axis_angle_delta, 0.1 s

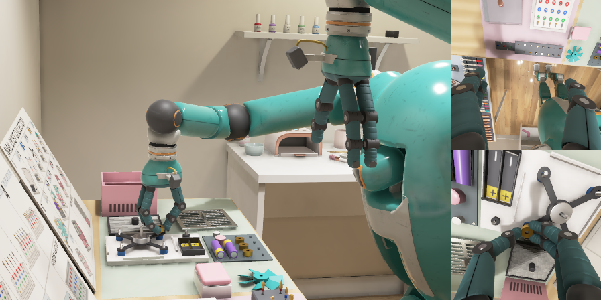R 549 -184 43, 1 -1 -100, 96 27 0, 9, tips 0 -14 145, 12 12 145, -12 12 145. L 383 302 319, 0 0 -100, 0 -100 0, 126, tips 0 75 145, 12 -74 147, -12 -74 147. Base. Camera 746 1070 481, -25 -95 -21, -97 25 4

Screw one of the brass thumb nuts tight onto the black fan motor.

right position: 0.0 0.2 0.0; rotation: -0.01 -0.02 -1.00 27.5; gripper: 0.0; thumb: 0.0 1.2 -0.5; index: 0.0 -0.9 -0.4; middle: 0.0 -0.7 -0.3
left position: 0.0 0.0 0.0
base: 0.0 0.0 0.0
